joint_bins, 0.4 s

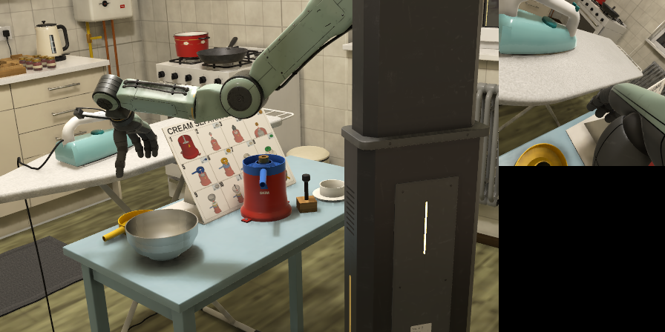R joints -64 40 57 -37 -95 84, 482 533 193, 0 0 -100, 91 -42 0, 115, tips 20 -27 139, 27 140 140, 5 140 141, -16 140 137. Torso joints 730. Base. Camera -1189 544 723, 93 -19 -32, -22 -98 -5

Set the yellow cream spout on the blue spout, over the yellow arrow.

128 128 130 128 127 127 255 128 128 128 128 128 128 128 128 128 128 128 128 101 128 128 128
